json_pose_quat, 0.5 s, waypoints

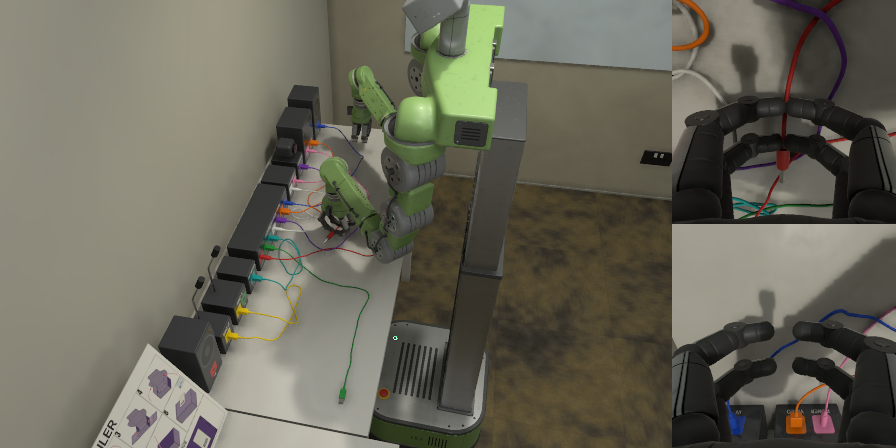R 355 -521 925, 0 0 -100, -1 100 0, 14, tips 19 -15 131, 18 15 131, -18 15 131, -18 -15 131. L 346 -77 874, 0 0 -100, -94 34 0, 0, tips 18 8 131, 18 -6 132, -18 -8 130, -18 8 130. Base. Camera -31 1261 2249, 20 -69 -70, -97 -24 -4
{"right": {"position": [0.355, -0.521, 0.925], "rotation": [0.002, -0.004, 1.000, -0.002], "gripper": 0.014, "thumb": [0.019, -0.015, 0.131], "index": [0.018, 0.015, 0.131], "middle": [-0.018, 0.015, 0.131], "ring": [-0.018, -0.015, 0.131]}, "left": {"position": [0.346, -0.077, 0.874], "rotation": [0.000, 0.572, -0.820, 0.000], "gripper": 0.000, "thumb": [0.018, 0.008, 0.131], "index": [0.018, -0.006, 0.132], "middle": [-0.018, -0.008, 0.130], "ring": [-0.018, 0.008, 0.130]}, "base": [0.000, 0.000, 0.000]}

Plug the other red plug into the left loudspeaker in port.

{"right": {"position": [0.356, -0.521, 0.925], "gripper": 0.015, "thumb": [0.019, -0.015, 0.130], "index": [0.018, 0.015, 0.130], "middle": [-0.018, 0.015, 0.130], "ring": [-0.018, -0.015, 0.130]}, "left": {"position": [0.349, -0.059, 0.906], "rotation": [0.000, 0.562, -0.827, -0.002], "thumb": [0.018, -0.001, 0.125], "index": [0.018, 0.008, 0.122], "middle": [-0.018, 0.004, 0.123], "ring": [-0.018, -0.004, 0.122]}}
